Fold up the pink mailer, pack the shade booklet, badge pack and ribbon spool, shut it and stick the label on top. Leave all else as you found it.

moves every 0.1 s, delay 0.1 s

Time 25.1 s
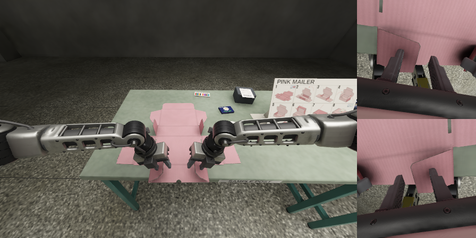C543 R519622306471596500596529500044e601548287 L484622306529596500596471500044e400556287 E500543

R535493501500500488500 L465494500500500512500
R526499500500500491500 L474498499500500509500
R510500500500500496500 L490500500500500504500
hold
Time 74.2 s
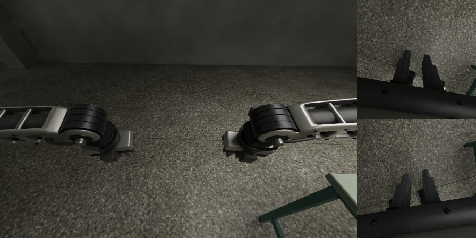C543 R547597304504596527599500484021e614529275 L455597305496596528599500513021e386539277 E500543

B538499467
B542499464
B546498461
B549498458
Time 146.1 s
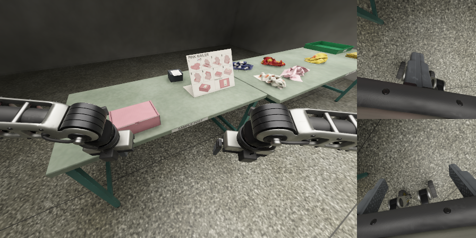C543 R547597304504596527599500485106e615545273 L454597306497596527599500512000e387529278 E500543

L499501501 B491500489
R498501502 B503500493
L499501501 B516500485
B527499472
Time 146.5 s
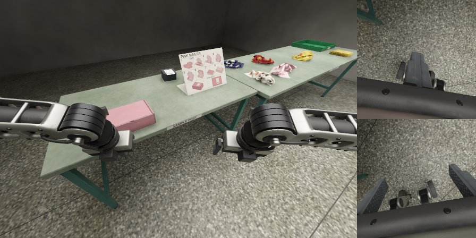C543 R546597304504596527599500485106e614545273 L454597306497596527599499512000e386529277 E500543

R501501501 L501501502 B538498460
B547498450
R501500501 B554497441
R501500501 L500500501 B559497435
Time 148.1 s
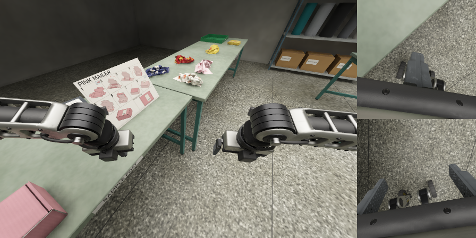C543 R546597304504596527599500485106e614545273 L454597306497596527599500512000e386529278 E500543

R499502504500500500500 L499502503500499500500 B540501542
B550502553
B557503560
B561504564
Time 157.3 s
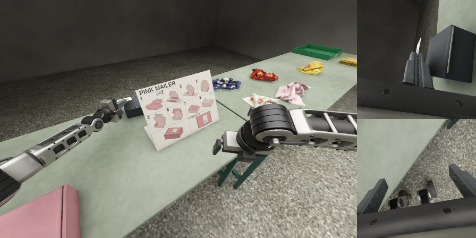C543 R546597304504596527599500485106e615545273 L429600390529513595507599485000e396575270 E500543

B500500557
L499500500 B500500563
B500500568
L499500500 B500500572
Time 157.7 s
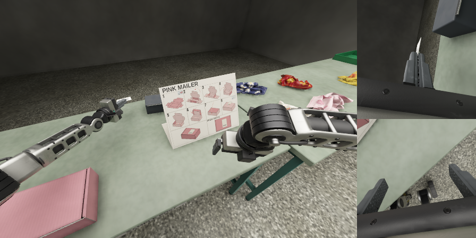C543 R546597304504596527599500485106e614545273 L428600390529513595507599484000e396575270 E500543

B500500576
R500500501 B500500578
L500500499 B500500579
B500500580
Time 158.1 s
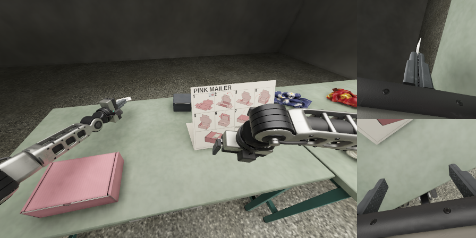C543 R546597304504596527599500485106e614545273 L428600390529513595507599484000e396575270 E500543

L500500500500499500500 B500500580
B500500578
B500500575
B500500572
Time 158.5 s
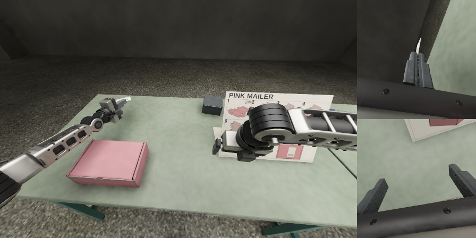C543 R546597304504596527599500485106e614545273 L428600390528513595507598484000e397576269 E500543

B500500567
B500500562
B500500556
B500500549
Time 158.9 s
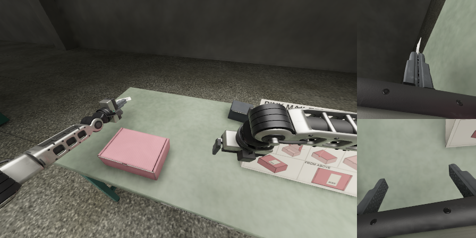C543 R546597304504596527599500484106e614545273 L428600390528513595507599484000e397576269 E500543

R500500499 L501500501 B500500541
B500500533
B500500525
R501500500 B500500516
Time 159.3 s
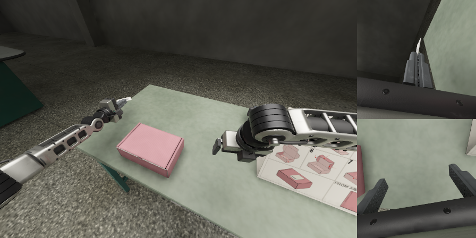C543 R546597304504596527599500484106e614545273 L428600390528513595507599484000e397576270 E500543

L502500501500501500500 B500500507
hold
hold
hold
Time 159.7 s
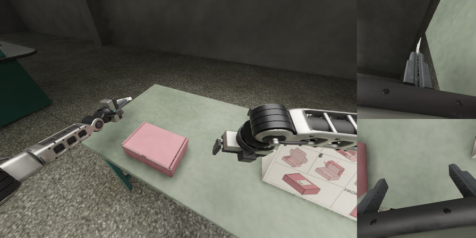C543 R546597304504596527599500485106e615545273 L429600391529513595507599485000e396575271 E500543

hold
R489499506499509501460 L510499486500506500500
R476499513498520503460 L521499470500512500500
R466498518498527504460 L527500458499516500500
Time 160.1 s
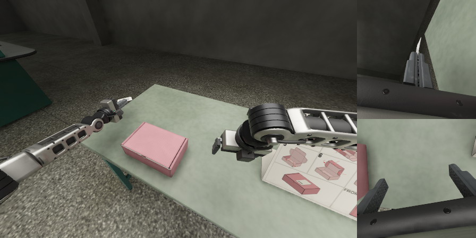C543 R546597304504596527598501483106e612545276 L430600390530513595507599484000e394573270 E500543

R461498521498531505460 L533502450499520500500
R458498522498534505460 L535501446499522500500
R458498522497534505479 L535501445499522500500
R458497522497534506500e456494523 L535500445499522500500
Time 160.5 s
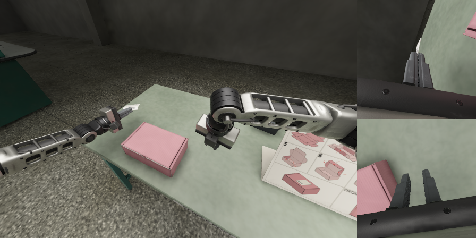C543 R528596314509598520578505438022e594549291 L444600368556514581502598482000e384562264 E500543

R458498522498534506500e458491519 L535500445499522500500
R458497522498534505500 L534500444499522500500
R457498522498534505500 L534501444499522500500
R457497523498534506500 L534502445499522500500e497489501
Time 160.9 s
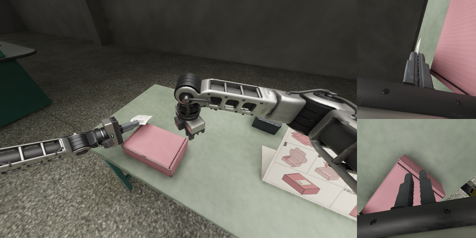C543 R512596323509599512542507410012e574548300 L457600347577515563496598481000e379554261 E500543

R458498523498533506500 L531505448499520500500e500493504
R458498523498533505500 L520513465499514500500
R458499522499533505500 L509521484500507500500
R464511520499528505500 L503522495
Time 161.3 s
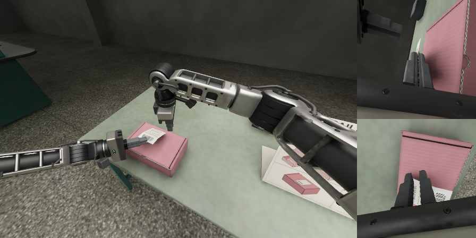C543 R491595334505600502485503401012e553548302 L470603323592516536491598481000e379551262 E500543

R474524516499521504500 L501517499
R487529509500511502500 L500510501
R497527503501503501500
R501517502
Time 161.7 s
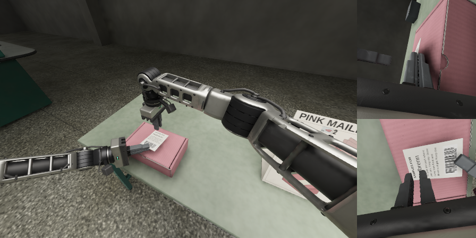C543 R479603340500600499454499411012e538550300 L471610322593516534490598482000e381556263 E500543

R501506501
L500500500
hold
R500502501
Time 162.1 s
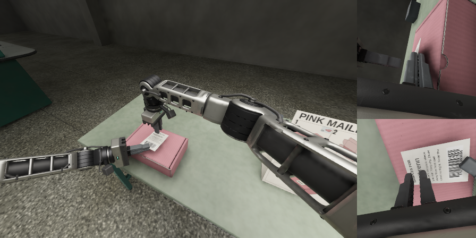C543 R479607340500600500454500411012e538552300 L471610322593516534490598482000e381556264 E500543

R500511501
R500520500 L501501501
R500520499 L501501502
R500515500 L501501502
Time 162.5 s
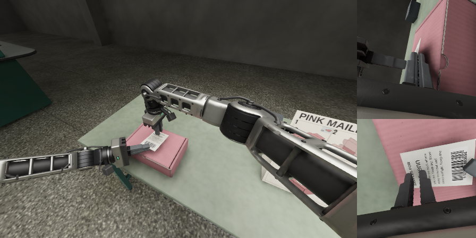C543 R479611341500600500454500411012e538554299 L471610322593516534490598482000e381556264 E500543

R500509500
R500507500
hold
L499500500500500500514
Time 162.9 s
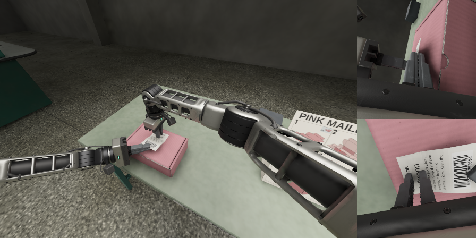C543 R479616341500600500455500411012e537556298 L471611323593516534490598482000e381556264 E500543

hold
hold
hold
L499500499
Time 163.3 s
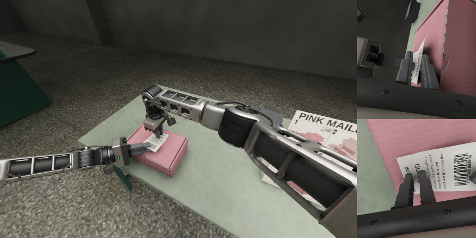C543 R479616341500600500455500411012e537556298 L471611323593516534490598482014e381556264 E500543

L496499494
R500502500 L493498487
R500493499 L492496484
R498483497 L489493484500500500536
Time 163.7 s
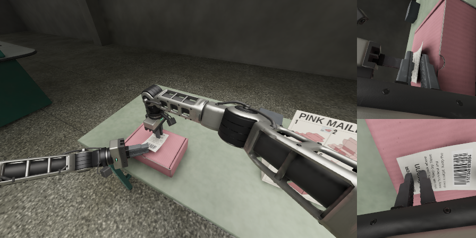C543 R479616341500600500455500411012e537556298 L470610321593516534490598482014e380555262 E500543

R492485485 L477483490
R487496474 L464472499
R491511480 L456469509
R497520493 L456472514
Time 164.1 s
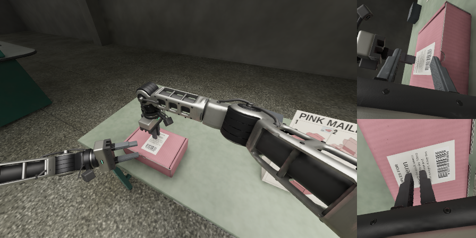C543 R476611334500600500455500411012e539555299 L460603316592516535490598482050e374548253 E500543

R500515499 L472484511
R500503500 L491495504
R500491500
R498482497
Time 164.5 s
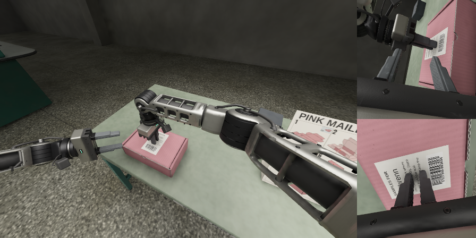C543 R475616333500600500454500411012e538557298 L447595320593516534490598482050e372543249 E500543

R492485485e500500500
R487496474
R490511480
R497520493
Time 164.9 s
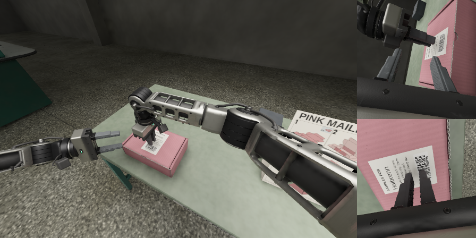C543 R472611326500600500455500411012e538557298 L447595320593516534490598482050e372543249 E500543

R500516499
R499504500
R499492500
R501480499500500500538
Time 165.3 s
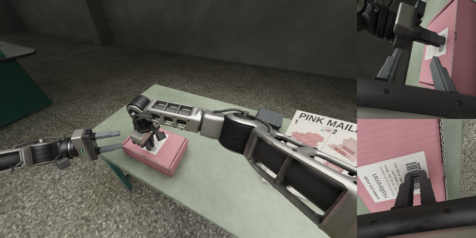C543 R471616325500600500454500411012e537560297 L447595320593516534490598482050e372543249 E500543

R508471494
R516468487
R526474481
R534482477
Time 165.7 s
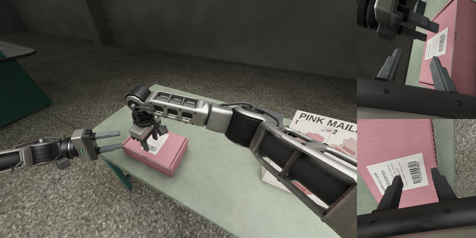C543 R474605322500600500454500411050e543556299 L447595320593516534490598482050e372543249 E500543

R538486475e542495504
R536487475e539491503
R523492484
hold
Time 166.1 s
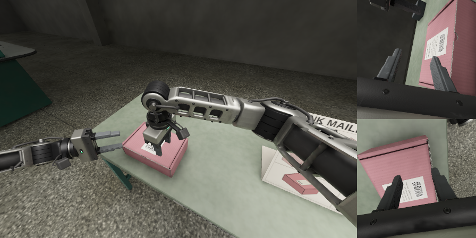C543 R489598311499600501454501411050e560554301 L447595320593516534490598482050e372543249 E500543

hold
hold
hold
hold
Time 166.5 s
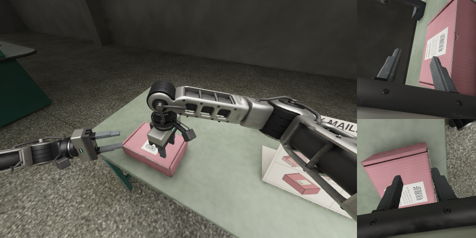C543 R491597310500600500454500411050e562553301 L447595320593516534490598482050e372543249 E500543

hold
hold
hold
hold
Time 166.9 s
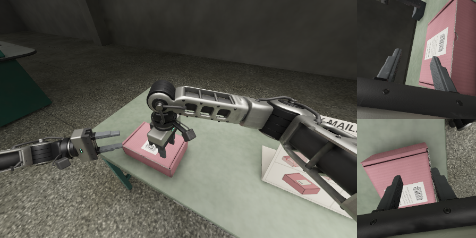C543 R491597310500600500454500411050e562553301 L447595320593516534490598482050e372543249 E500543

hold
hold
